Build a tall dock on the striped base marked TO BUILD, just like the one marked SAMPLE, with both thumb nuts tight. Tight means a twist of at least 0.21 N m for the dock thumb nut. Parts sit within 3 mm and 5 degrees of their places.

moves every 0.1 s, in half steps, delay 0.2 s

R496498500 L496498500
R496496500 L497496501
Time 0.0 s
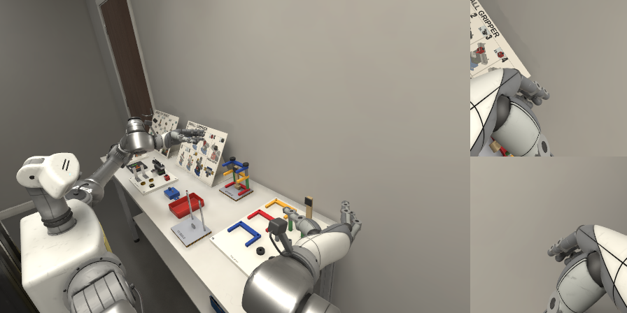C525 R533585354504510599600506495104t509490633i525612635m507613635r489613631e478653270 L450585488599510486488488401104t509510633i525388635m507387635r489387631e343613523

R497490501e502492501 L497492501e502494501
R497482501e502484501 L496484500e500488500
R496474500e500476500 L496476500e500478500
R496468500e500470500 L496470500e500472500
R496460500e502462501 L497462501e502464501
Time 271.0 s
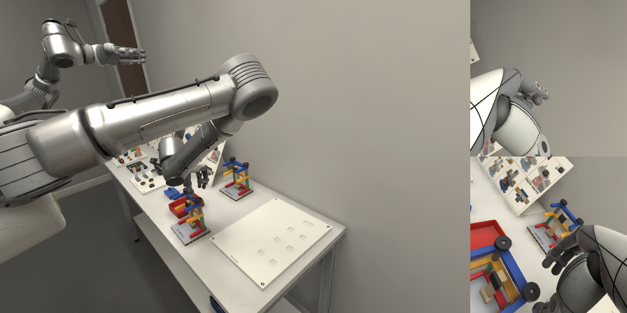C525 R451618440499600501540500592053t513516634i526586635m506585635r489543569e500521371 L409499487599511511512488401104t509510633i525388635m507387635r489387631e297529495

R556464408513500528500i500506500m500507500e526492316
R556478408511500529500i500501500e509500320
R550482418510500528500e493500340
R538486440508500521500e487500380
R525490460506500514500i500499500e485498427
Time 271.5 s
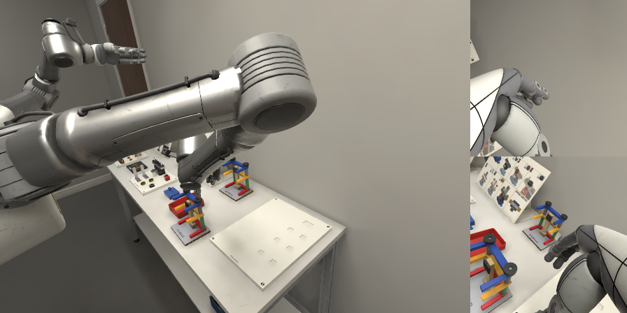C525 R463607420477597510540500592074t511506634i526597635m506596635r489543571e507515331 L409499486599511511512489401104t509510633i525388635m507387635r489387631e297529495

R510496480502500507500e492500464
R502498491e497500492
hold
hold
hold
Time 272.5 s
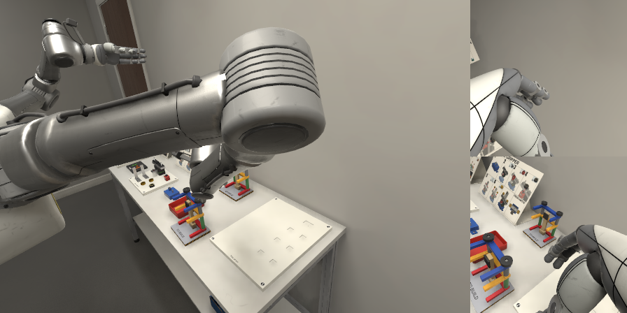C525 R467605412469594513540500592074t511506634i526596635m506596635r489543571e504514312 L409499486599511511512488401104t509510633i525388635m507387635r489387631e298529495

hold
hold
hold
hold
hold
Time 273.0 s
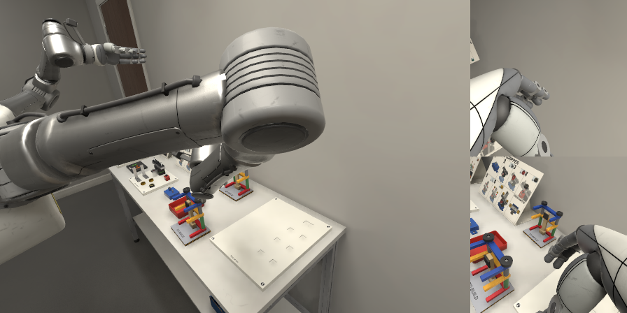C525 R467605412469594513540500592074t511506634i526596635m506596635r489543571e504514312 L409499487599511511512488401104t509510633i525388635m507387635r489387631e298529495

done
